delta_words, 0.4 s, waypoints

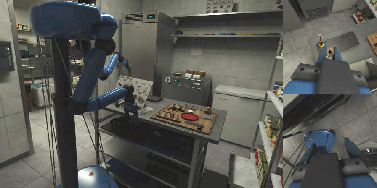R -43 465 1028, 12 99 9, 62 -1 -78, 94. L -118 215 1815, 61 73 30, 46 -1 -89, 23. Base. Camera 1383, 1 26 96, 100 -5 0

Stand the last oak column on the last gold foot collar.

R right 0 L right 2 down 115 near 1 tipaway 1 close 23 B500500500
